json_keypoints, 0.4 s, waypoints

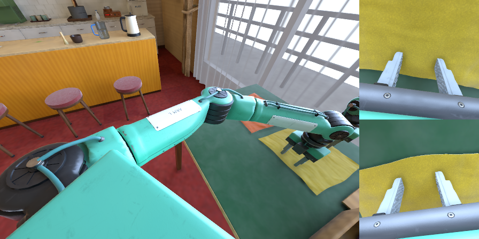R 790 -320 17, 0 0 -100, -54 -84 0, 50. L 612 -202 16, 0 0 -100, -54 -84 0, 51. Base. Camera 124 42 532, 58 39 -72, 55 -83 0
{"right": {"points": [789.8, -319.6, 137.4, 808.8, -290.0, 17.4, 771.1, -349.2, 17.4]}, "left": {"points": [611.7, -202.4, 136.2, 592.6, -232.2, 16.2, 631.0, -172.6, 16.3]}, "base": [0.0, 0.0, 0.000]}

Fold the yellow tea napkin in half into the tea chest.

{"right": {"points": [789.8, -319.5, 129.4, 808.8, -290.0, 9.4, 771.1, -349.2, 9.4]}, "left": {"points": [611.4, -202.3, 130.2, 592.6, -232.2, 10.2, 630.9, -172.6, 10.3]}}
